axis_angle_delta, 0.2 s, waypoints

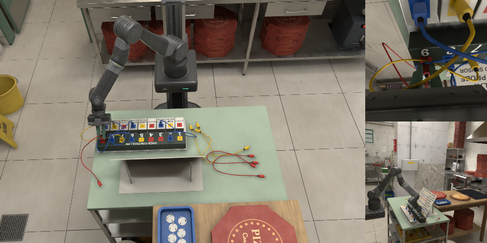R 540 -395 91, 56 1 -83, -1 100 0, 13. Base. Camera 1490 17 1536, -58 1 -81, 3 100 -1

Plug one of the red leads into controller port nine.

position: 0.0 0.1 -0.9; rotation: -0.02 0.98 -0.18 0.4; gripper: 0.0
base: 0.0 0.0 0.0
